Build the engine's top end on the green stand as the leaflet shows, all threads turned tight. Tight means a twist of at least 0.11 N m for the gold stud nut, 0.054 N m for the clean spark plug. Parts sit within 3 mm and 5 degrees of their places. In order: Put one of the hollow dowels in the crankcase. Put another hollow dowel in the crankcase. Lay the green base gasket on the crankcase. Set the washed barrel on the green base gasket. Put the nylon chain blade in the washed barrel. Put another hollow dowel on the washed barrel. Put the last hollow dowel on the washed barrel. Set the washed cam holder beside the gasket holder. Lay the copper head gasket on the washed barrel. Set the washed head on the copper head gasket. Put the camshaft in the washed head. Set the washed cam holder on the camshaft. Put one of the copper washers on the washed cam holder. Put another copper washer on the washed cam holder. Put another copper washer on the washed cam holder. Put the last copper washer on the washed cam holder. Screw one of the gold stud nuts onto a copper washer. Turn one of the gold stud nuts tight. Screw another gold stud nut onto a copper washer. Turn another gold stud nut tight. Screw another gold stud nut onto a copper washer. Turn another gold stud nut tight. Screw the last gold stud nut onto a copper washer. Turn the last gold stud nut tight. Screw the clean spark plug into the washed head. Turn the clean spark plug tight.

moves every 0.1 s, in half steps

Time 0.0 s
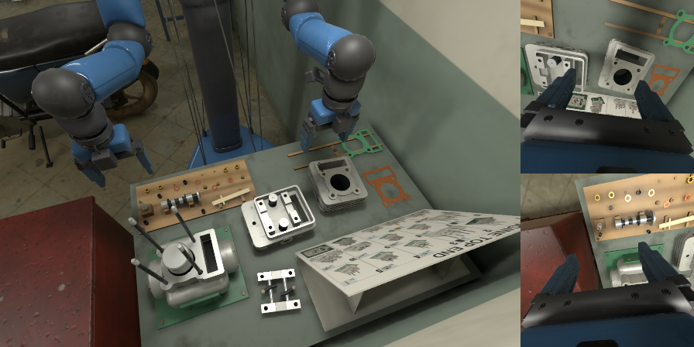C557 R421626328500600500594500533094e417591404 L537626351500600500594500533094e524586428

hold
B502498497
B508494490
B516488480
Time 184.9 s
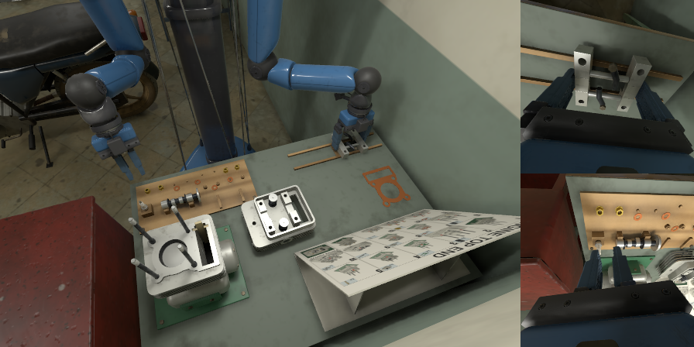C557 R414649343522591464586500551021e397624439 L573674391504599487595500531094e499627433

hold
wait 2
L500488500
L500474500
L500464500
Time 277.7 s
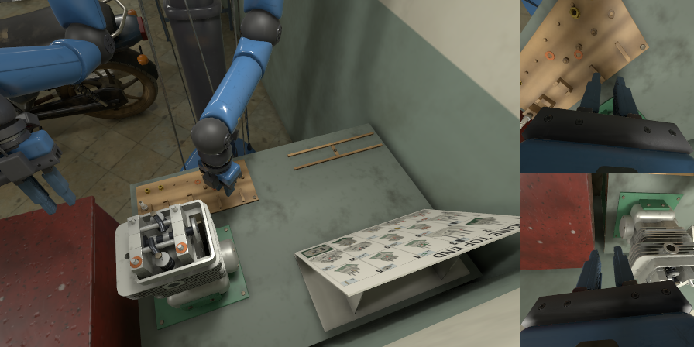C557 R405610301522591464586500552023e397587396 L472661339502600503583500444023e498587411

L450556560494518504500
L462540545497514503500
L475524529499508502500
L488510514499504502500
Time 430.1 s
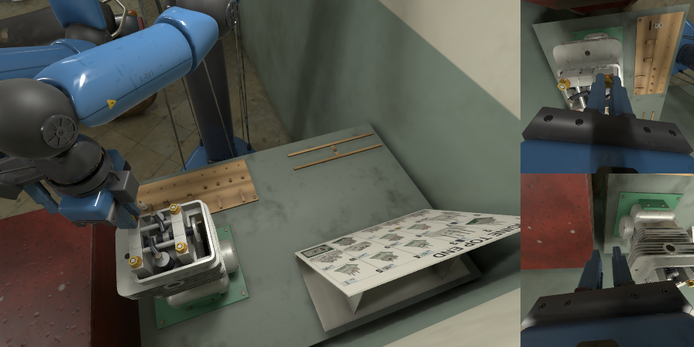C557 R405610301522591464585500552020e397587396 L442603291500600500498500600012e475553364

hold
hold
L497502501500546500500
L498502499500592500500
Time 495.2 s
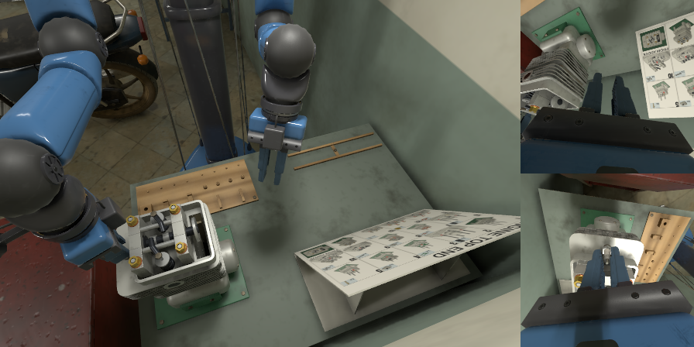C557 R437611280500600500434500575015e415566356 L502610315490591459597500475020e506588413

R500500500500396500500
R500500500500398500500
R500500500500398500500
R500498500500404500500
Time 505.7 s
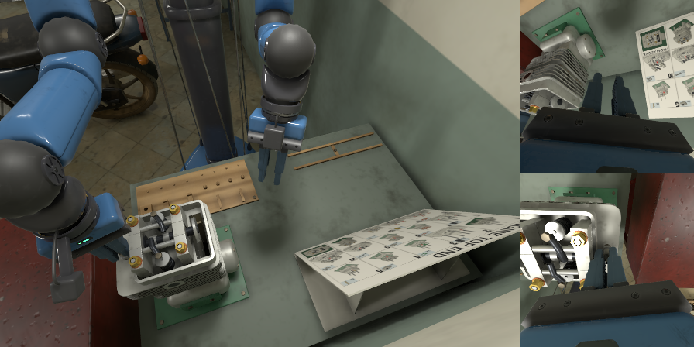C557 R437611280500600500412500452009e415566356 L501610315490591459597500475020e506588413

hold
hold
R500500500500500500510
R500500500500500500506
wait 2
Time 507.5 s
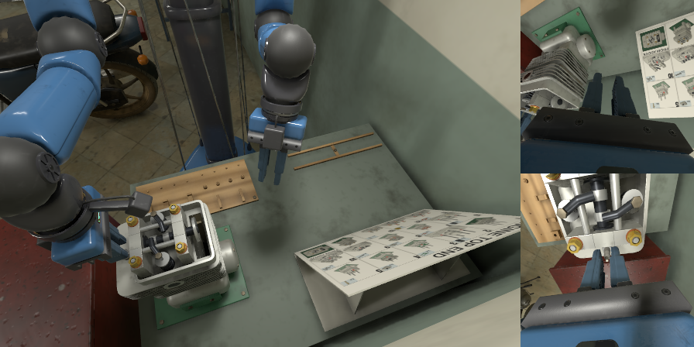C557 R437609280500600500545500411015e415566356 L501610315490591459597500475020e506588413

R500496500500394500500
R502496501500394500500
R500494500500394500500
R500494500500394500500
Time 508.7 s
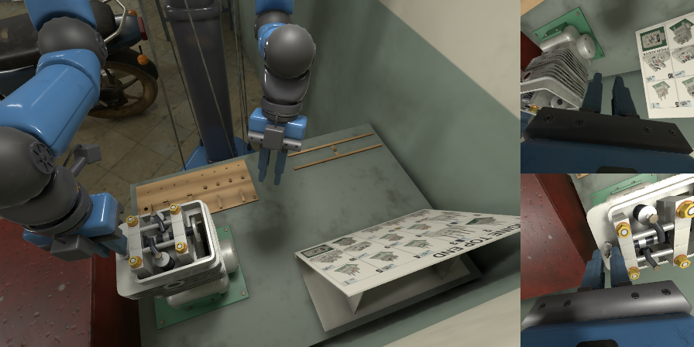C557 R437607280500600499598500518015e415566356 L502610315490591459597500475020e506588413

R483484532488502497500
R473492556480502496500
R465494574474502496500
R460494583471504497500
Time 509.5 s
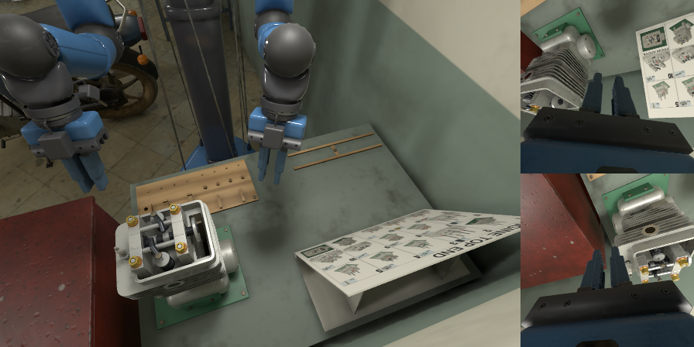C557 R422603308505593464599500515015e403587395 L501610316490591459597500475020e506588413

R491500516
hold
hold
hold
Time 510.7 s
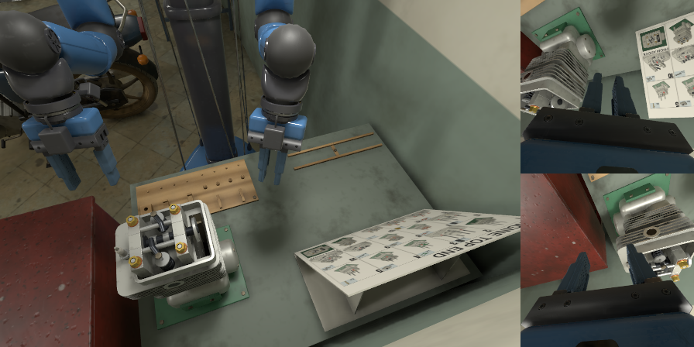C557 R421603309505593463599500514060e402588398 L502610315490591459597500475020e506588413

hold
hold
hold
hold
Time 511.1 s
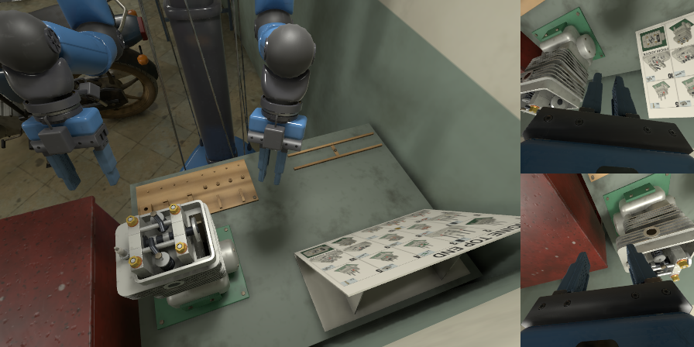C557 R421603309505593463599500514060e402588398 L502610315490591459597500475020e506588413

hold
hold
hold
hold
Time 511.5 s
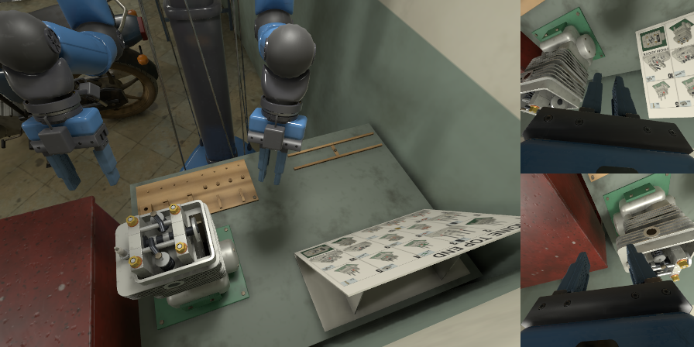C557 R421603309505593463599500514060e402588398 L502610315490591459597500475020e506588413

done
